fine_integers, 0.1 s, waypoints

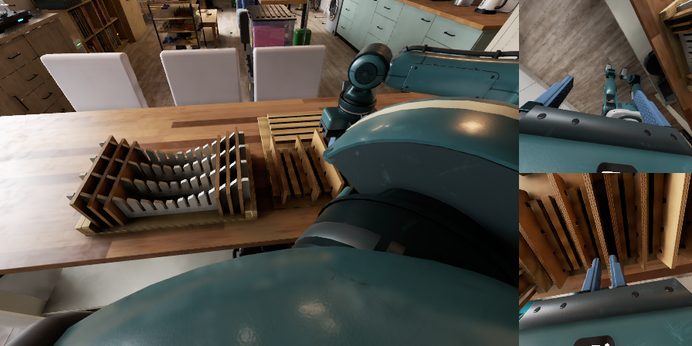R 208 -461 112, 0 0 -100, -63 -78 0, 17. L 318 243 295, 0 0 -100, 0 -100 0, 110. Base. Head -46 49. Camera 84 -56 466, 46 -47 -75, -72 -70 0
20808,-46054,11150,29594,-10525,35,1673,31817,24313,29460,31369,-12,4,11000,0,0,0,-7976,8510

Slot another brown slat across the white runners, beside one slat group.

22205,-47485,10150,29600,-10596,11,1673,31833,24294,29462,31414,4,-2,11000,21,-4,-10,-7967,8508
